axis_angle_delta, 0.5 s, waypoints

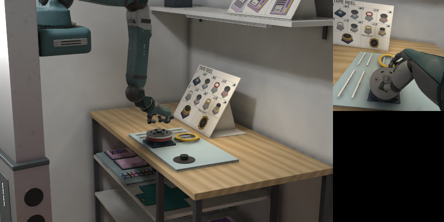R 542 143 99, 23 51 -83, 91 -42 -1, 17, tips 17 24 107, 18 69 108, 6 43 68. Camera -561 -1610 675, 53 81 -24, 84 -54 0

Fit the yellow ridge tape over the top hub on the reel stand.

position: 0.0 0.0 0.7; rotation: 0.55 -0.83 0.12 0.9; gripper: 1.8; thumb: 0.0 -0.1 0.1; index: -0.1 0.2 0.1; middle: 0.0 0.0 0.8
